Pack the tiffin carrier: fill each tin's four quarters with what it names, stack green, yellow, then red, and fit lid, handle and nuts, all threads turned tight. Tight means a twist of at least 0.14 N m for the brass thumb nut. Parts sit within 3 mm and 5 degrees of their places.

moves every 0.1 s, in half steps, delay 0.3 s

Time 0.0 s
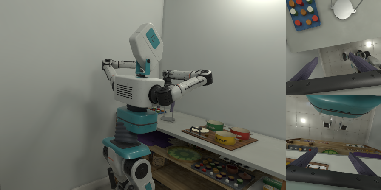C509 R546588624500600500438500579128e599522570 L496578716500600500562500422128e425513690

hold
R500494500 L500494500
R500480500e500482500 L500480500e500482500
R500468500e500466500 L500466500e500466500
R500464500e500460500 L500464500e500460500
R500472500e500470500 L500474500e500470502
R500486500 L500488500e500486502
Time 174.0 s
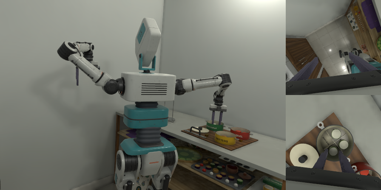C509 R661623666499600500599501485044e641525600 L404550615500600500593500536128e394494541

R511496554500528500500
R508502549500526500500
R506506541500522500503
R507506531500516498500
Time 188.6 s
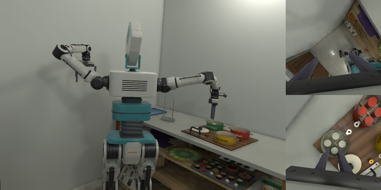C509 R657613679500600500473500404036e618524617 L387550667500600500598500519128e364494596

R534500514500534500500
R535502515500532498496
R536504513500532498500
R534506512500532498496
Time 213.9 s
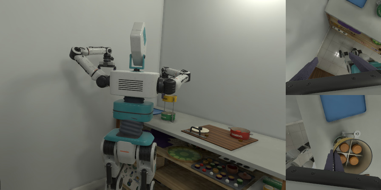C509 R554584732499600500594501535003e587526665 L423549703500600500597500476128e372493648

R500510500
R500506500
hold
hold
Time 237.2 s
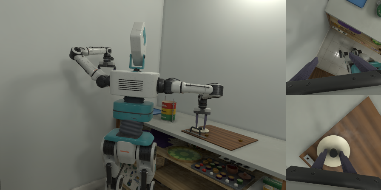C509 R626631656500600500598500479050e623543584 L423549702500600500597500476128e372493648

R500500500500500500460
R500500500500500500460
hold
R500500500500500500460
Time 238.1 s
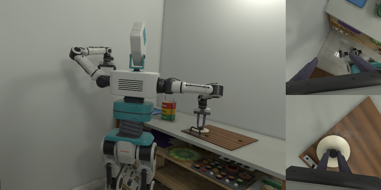C509 R626632656500600500598500480031e623543584 L423549702500600500597500476128e372493648

R500460500
R497434503
R494410507
R488402516498502500500
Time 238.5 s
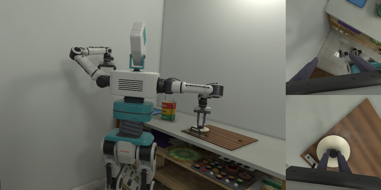C509 R626628656500600500598500480031e623542583 L423549702500600500597500476128e372493648

R484402525498504500500
R476406537500504500500
R468412548500504502500
R461422556500506500500e508476570 Le500500500
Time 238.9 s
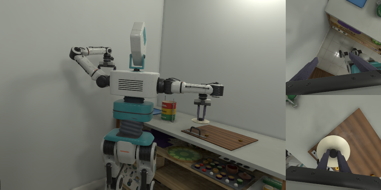C509 R625610658500600500598500479031e623542582 L423549702500600500597500476128e372493648

R455432565500508500500e503470579
R451442572500508500500e498468584
R446456577500508500500e491466586
R445462581500508500500
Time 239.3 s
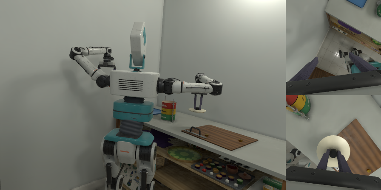C509 R618591668500600500597500475031e625538595 L423549702500600500597500476128e372493648

R445466583500510500500
R442468585502510500500
R443470583502508500500
R445470583502508500500
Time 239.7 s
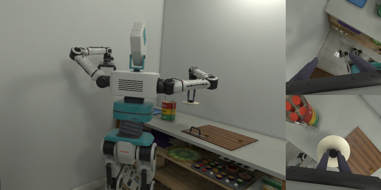C509 R606579685500600499595499469031e623531614 L423550703500600500597500476128e373494648

R445470583502510500500
R443468583502510499500
R442470585502508499500
R444480585502508500500
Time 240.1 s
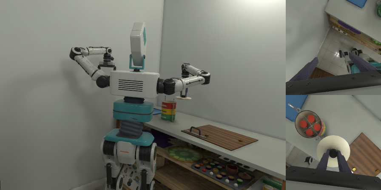C509 R593572704500600499593500462031e615525635 L423549702500600500597500476128e373494648

R445494583502510500500
R450518576502508499500
R460542564500506498500
R473558545
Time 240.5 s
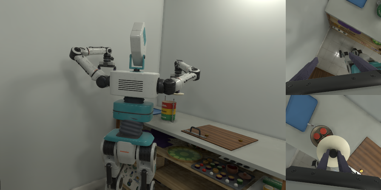C509 R580567722500600499590500456031e600520653 L423549702500600500597500476128e373494648

R485562527502504500500
R495556513
R497546505
R500534502
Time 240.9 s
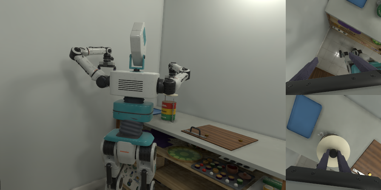C509 R571574736500600499587499451031e585523665 L423550703500600500597500476128e373494648

R500524500
R500516500
R500508500
hold
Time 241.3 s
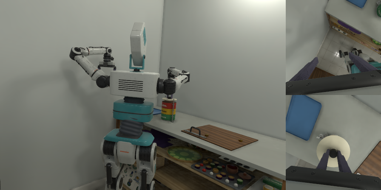C509 R570585738500600500587500450031e586528666 L423549703500600500597500476128e373494648

hold
R499500498
R499504498
R500510500
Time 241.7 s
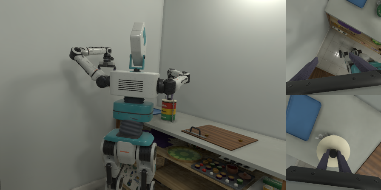C509 R570587738500600500587500450031e587529666 L423549703500600500597500476128e373494648

R500514500
R500516500
R500514500
R500510500
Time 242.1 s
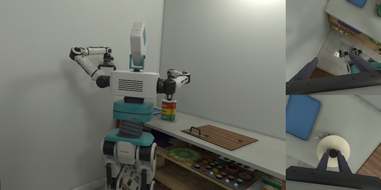C509 R570589738500600500587500450031e587530665 L423549703500600500597500476128e373494648

R500506500
R500502500
R500500500500498500519
hold
R500498498
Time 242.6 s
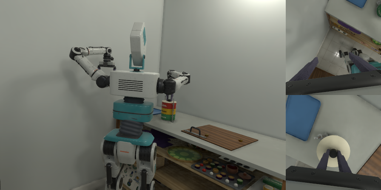C509 R570590738500600500587500450031e587531666 L423549702500600500597500476128e373494648

hold
hold
hold
hold
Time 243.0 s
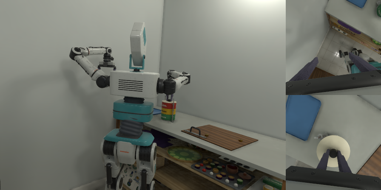C509 R570590738500600500587500451032e588531665 L423550703500600500597500476128e373494648

hold
R500492500
R500480500
R498466501
R500454500
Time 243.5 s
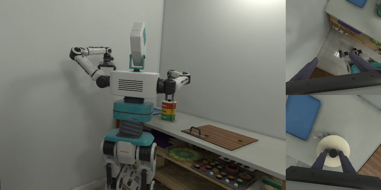C509 R570590738500600500587500451050e588531665 L423549702500600500597500476128e373494648

R505432489500498500500
R509420471500492500497
R522442444500482498500
R531478417500474500500
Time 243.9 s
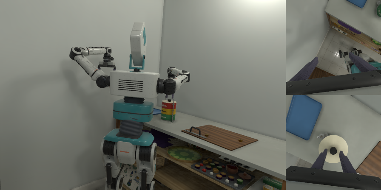C509 R570581738500600500587500451050e586527665 L423550703500600500597500476128e373494648

R535510406498472501500e589508423
R536532404498472501495e581518423
R534542405498470501500e571524421
R534542405498470501500
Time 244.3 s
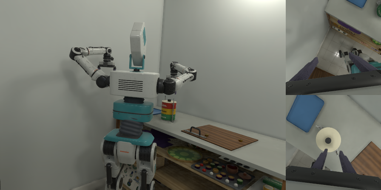C509 R575571724501600501594500465047e597522656 L423549702500600500597500476128e372494648

R534540405498472501500
R535540406498472500496
R535542408498470500500
R533542407496470501500
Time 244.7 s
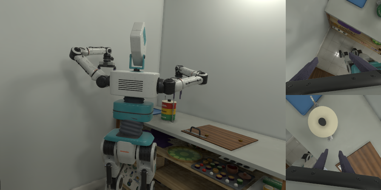C509 R583580703500600501599500486043e613527638 L423550703500600500597500476128e372494648

R534540405496470501500
R535538406498472500496
R535538408498472500500
R533538407498472500500
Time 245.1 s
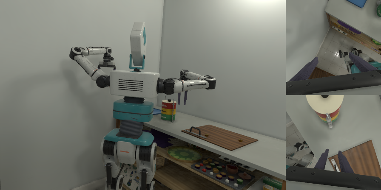C509 R590589682500600501600500509039e622533618 L423549703500600500597500476128e372494648

R533538407498472500500
R535538408498470500496
R535538408498470500500
R533540409500472500500e463520392 Le500500502
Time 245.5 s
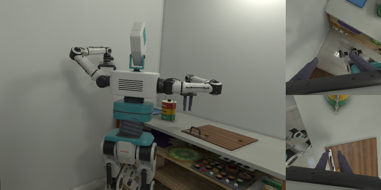C509 R598597662501600501595499531035e625539594 L423549703500600500597500476128e372494648

R531542417498474500500e459520406
R528544429498478500500
R518542451498484500500
R508532475500492500500
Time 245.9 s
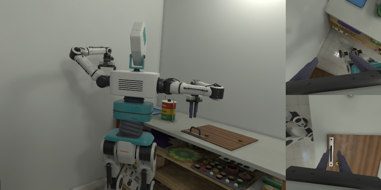C509 R606606641501600501586499551031e619544569 L423549702500600500597500476128e372494648

R504518491
hold
hold
hold
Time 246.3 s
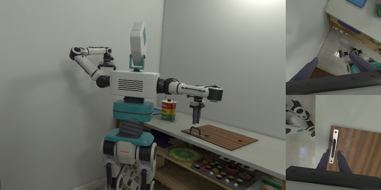C509 R609614632501600500580499559031e612545557 L423549702500600500597500476128e372494648

R500512502500498502500
R501526502
R502534500
R502534500
R500530500
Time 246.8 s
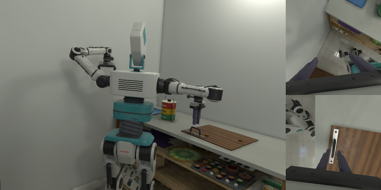C509 R609616632500600500580500560031e612545557 L423549702500600500597500476128e372494648

R500524502
R500514500
hold
hold
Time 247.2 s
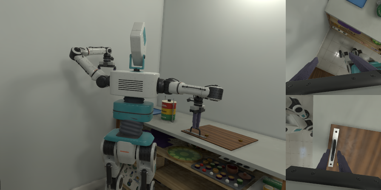C509 R610623632500600500580500560031e613544558 L423549702500600500597500476128e372494648

R500500502500500500469
hold
R500500500
hold
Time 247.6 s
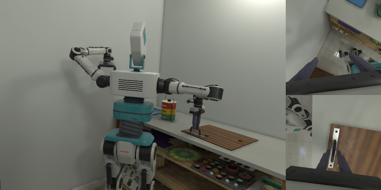C509 R610625632500600500580500560031e613544558 L423549702500600500597500476128e372494648

hold
hold
R500496500e498508500
R500480500
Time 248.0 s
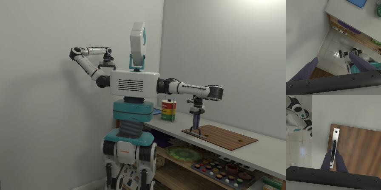C509 R610625632500600500580500560012e613544558 L423549702500600500597500476128e372494648

R500458500
R499432504
R498408508
R494398515498502500500e515506522
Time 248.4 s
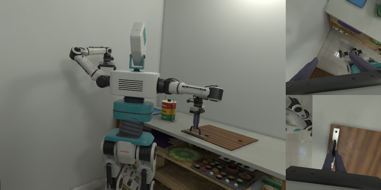C509 R610623632500600500580500560011e613545558 L423549703500600500597500476128e372494648

R490398524e526506544
R487400536500502500500
R484404548500504500500
R479414561500506500500
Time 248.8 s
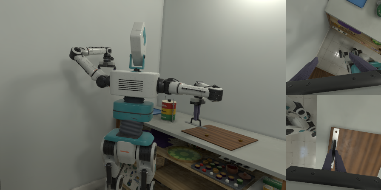C509 R609604634500600500580500559011e614545559 L423550702500600500597500476128e372494648

R474424574500506500500
R469436583500506500500
R466448588500506500500
R465460594500508500500e504462608
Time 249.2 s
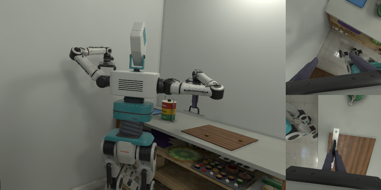C509 R605583644500600500582500557011e621542576 L423549702500600500597500476128e372494648

R464470598502508500500
R463476600502508500500
R461484600502506500500e479468596
R461486602502506499500e471454584
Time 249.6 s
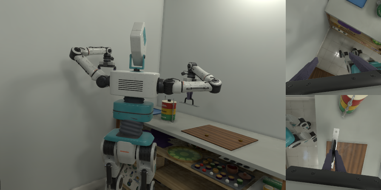C509 R598571664500600499585501553011e625535601 L423549703500600500597500476128e372494648

R463484602502508499500e462448581
R465484603502508500500e455460584
R463484602502508500500e449466580
R463486602502508499500e439462580
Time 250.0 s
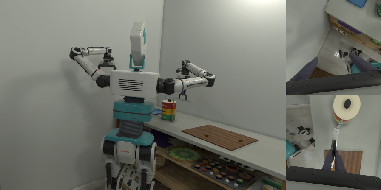C509 R589567686500600499588501548011e620526623 L423550703500600500597500476128e372494648

R465484603502508499500e431468578
R465484603502508499500
R465490603502506499500
R466506597502506500500
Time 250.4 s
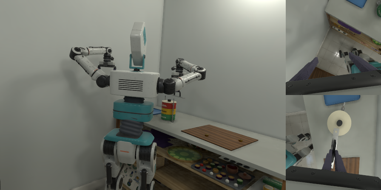C509 R582563706500600498590501543011e608517642 L423549703500600500597500476128e372494648

R471522584502506499500
R485534554502504499500
R496538526
R502526507
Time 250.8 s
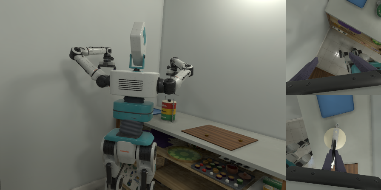C509 R573561728500600498593501537011e588515661 L423550703500600500597500476128e372493648

R504510501
hold
hold
R500500500
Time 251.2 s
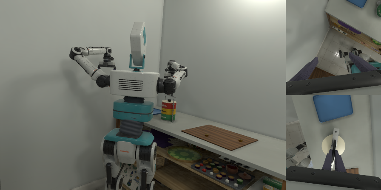C509 R570568738500600499594500535011e581518666 L423549703500600500597500476128e372494648

hold
hold
hold
R499502498
R499504498
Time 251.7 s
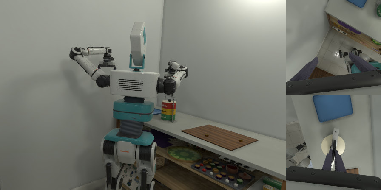C509 R570569738500600499594500535011e581518666 L423549703500600500597500476128e372494648

R498504500
R498504500500500498500
R498508500
R500510500
R500506500
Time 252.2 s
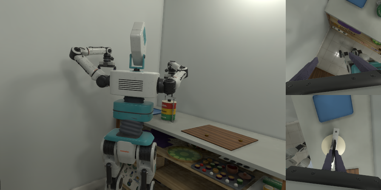C509 R569569738500600499594500535011e582519666 L423549703500600500597500476128e372494648

R500502500
hold
hold
R500508500
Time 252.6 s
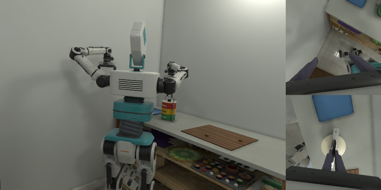C509 R569571738501600500594499535011e582519666 L423549703500600500597500476128e372494648

R500518500
R500522498
R500520500
hold
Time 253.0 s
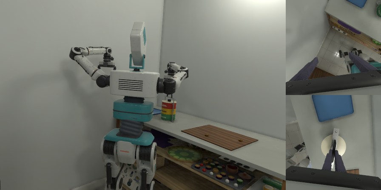C509 R569573738501600500594499535011e583520666 L423549702500600500597500476128e372494648

R500502500
hold
hold
R500502500500500500519
hold
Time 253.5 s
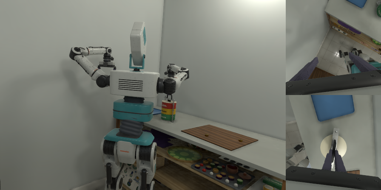C509 R569576738501600500594499535011e584521665 L423549702500600500597500476128e372494648

hold
hold
hold
hold
R500494500
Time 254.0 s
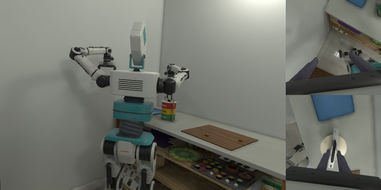C509 R569576738501600500594499535030e584522665 L423550702500600500597500476128e372494648

R500488500
R500478500
R498468500
R505458489500498500500
R518448467500492500500
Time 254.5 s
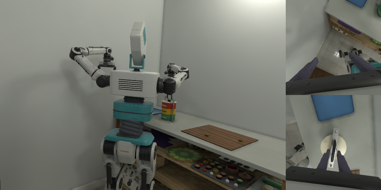C509 R569574738501600500594499535030e584521665 L423549703500600500597500476128e372494648

R530462444500486500503
R539498423500480502500
R546528414500478502500
R546540414500478502500
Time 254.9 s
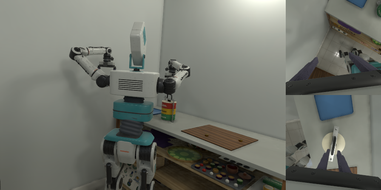C509 R572565733501600500592499539030e586517663 L423550703500600500597500476128e372494648

R543542416498478501504
R543544416498478500500e560522422
R543544416498478500500
R543542416498478501500
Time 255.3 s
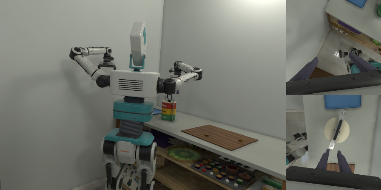C509 R582570715501600501584499553034e605519647 L423549702500600500597500476128e372494648

R543542416498478501500
R545544416498478500503
R545544418498478500504
R543542418498478500500
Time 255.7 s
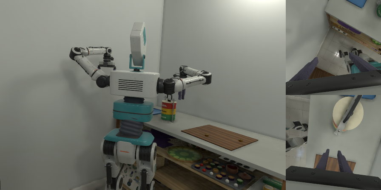C509 R590579698501600501575499566034e618525629 L423549702500600500597500476128e372494648

R543540416498478500500
R543542416498478501500
R545542418498478501500
R545542418498478500500
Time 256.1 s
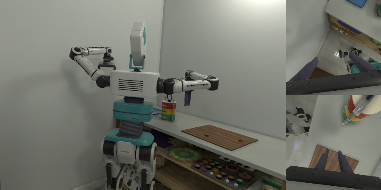C509 R601590677501600501561499579038e624533609 L423549703500600500597500476128e372494648

R543542418498480500503
R543542416500480500500
R545542416500478500504
R545542418498478500500e467526418
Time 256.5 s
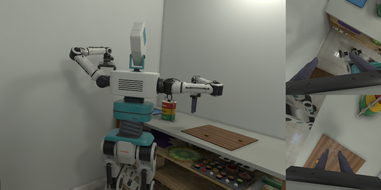C509 R611599659500600500547500588038e624540588 L423549703500600500597500476128e372494648

R543544418498478500500e463524425
R542546420500478498500e457520425
R538552427499480498500e461510439
R530562444498484500500e471506458
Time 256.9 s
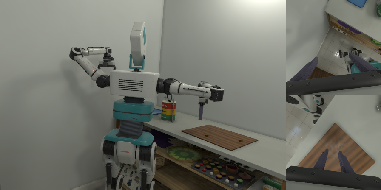C509 R621609640500600500532500595042e618546567 L423549702500600500597500476128e372494648

R522560462498490500503e483504477
R511546482e492502490
R503528495
R500512500500500500500
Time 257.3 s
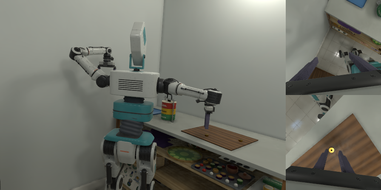C509 R629622626500600500519500598042e609549554 L423550702500600500597500476128e372494648

hold
hold
hold
hold
